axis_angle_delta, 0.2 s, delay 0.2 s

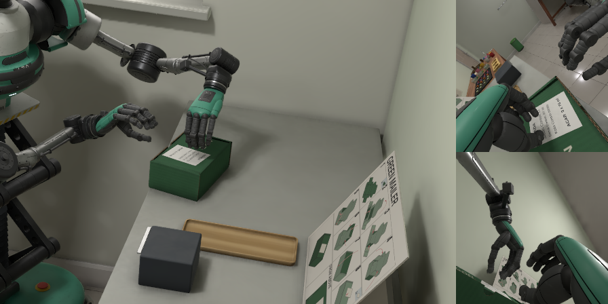R 448 115 121, 97 6 -24, 24 1 97, 31, tips 15 24 124, 21 70 126, 4 70 126, -13 71 122, -28 72 110. L 566 154 114, 7 -12 -99, -8 99 -12, 22, tips 15 -29 125, 21 -65 126, 4 -65 126, -13 -64 122, -28 -69 110. Base. Camera 1374 -1396 975, -37 81 -45, 88 47 11

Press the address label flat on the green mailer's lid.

right position: 0.0 0.0 0.0; gripper: 3.1; thumb: 0.0 0.0 0.0; index: 0.0 -0.1 0.0; middle: 0.0 0.0 0.0; ring: 0.0 0.0 0.0; little: 0.0 0.0 0.0
left position: 2.4 0.3 -1.2; rotation: 0.99 -0.16 -0.02 6.0; gripper: 0.5; thumb: 0.0 -0.8 0.0; index: 0.0 1.0 0.0; middle: 0.0 1.0 0.0; ring: 0.0 1.0 0.0; little: 0.0 1.0 0.0
base: 0.0 0.0 0.0
